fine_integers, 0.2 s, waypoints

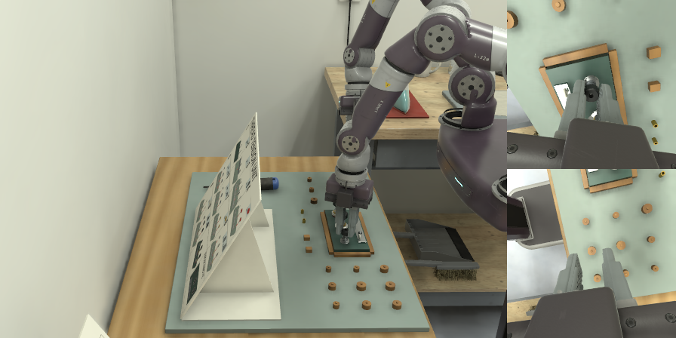R 325 -205 152, 0 36 -93, 100 -1 0, 27. L 387 63 61, 1 0 -100, 92 -40 1, 17. Base. Camera 604 1219 781, -1 -90 -44, -100 1 0
32515,-20468,15216,-20325,-20060,-3787,2689,38660,6346,6109,26264,17155,74,1694,0,0,0

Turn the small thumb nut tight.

32502,-20483,15159,-20323,-20107,-3712,2689,38683,6369,6043,29443,10818,185,951,18,-46,-2
